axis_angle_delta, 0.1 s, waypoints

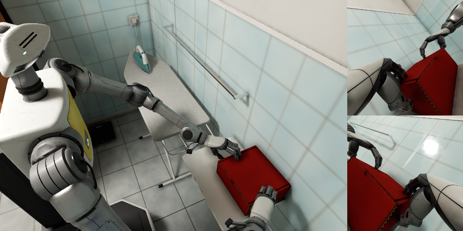R 710 -367 96, 55 34 -76, 65 40 64, 62, tips 12 12 134, 25 90 135, 7 90 135, -11 90 132. L 704 -140 94, 45 -46 -76, -54 54 -65, 62, tips 12 -12 134, 25 -90 136, 6 -90 135, -11 -90 131. Base. Camera 262 -620 999, 24 67 -70, 92 -39 -6

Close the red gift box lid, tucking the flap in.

right position: 0.1 0.2 -0.1; rotation: 0.32 0.88 0.34 0.3; gripper: 6.1; thumb: 0.0 0.0 0.0; index: 0.0 0.0 0.0; middle: 0.0 0.0 0.0; ring: 0.0 0.0 0.0
left position: 0.0 -0.2 -0.2; rotation: 0.50 0.24 0.83 0.7; gripper: 6.2; thumb: 0.0 0.0 0.0; index: 0.0 0.1 -0.1; middle: 0.0 0.1 0.0; ring: 0.0 0.0 0.0
base: 0.1 -0.1 0.0
